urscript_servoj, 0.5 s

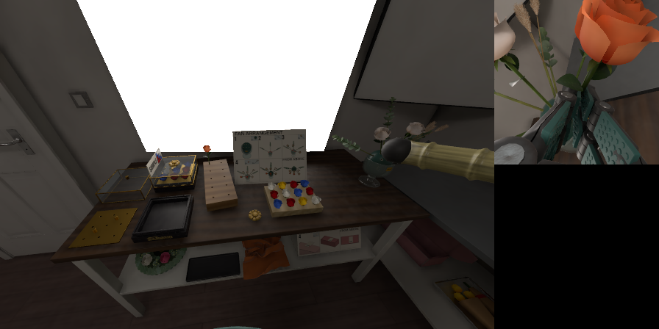R joints 128 60 46 105 37 76 -23, 855 -566 1030, 64 -65 -41, -62 -13 -78, 4. Torso joints 527. Base. Camera 138 12 1395, 82 13 -55, 16 -99 0
servoj([2.2413, 1.0520, 0.7968, 1.8337, 0.6455, 1.3351, -0.3956])
rq_move(246)
set_torso([0.527])
set_base([0.000, 0.000, 0.0000])

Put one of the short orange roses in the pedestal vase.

servoj([2.2110, 1.0476, 0.7858, 1.7709, 0.6179, 1.2858, -0.3735])
rq_move(255)
set_base([0.000, 0.000, -0.0001])
